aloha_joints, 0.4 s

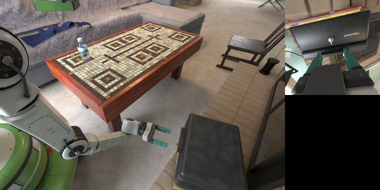R joints -73 -1 36 52 -108 -68 -47, 766 106 397, 91 -41 0, 41 91 0, 72. Torso joints 156. Camera 610 -238 1080, 5 70 -71, 100 -6 1
[-1.275, -0.015, 0.623, 0.908, -1.893, -1.184, -0.827, 0.76, 0.156]

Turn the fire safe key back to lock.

[-1.350, -0.138, 0.473, 1.192, -1.648, -1.311, -1.047, 0.99, 0.156]
